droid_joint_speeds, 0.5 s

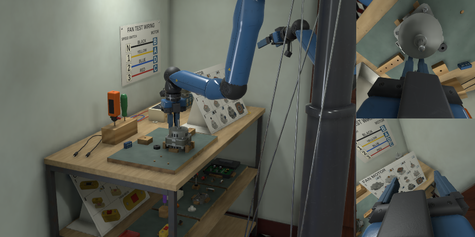R joints -1 -14 144 -1 -65 1, 496 -214 403, 91 0 -42, -1 -100 0, 94. L joints 16 4 92 0 -97 155, 441 319 93, -2 0 -100, 16 99 0, 16. Torso joints 817. Base. Camera -1265 1230 713, 84 -46 -29, -48 -88 0

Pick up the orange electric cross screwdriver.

[0.00, 0.00, 0.00, 0.00, 0.00, 0.00, 0.00, -0.03, 0.03, 0.23, -0.09, -0.25, -0.52, 0.41, 0.000, 0.000, 0.000, 0.000]
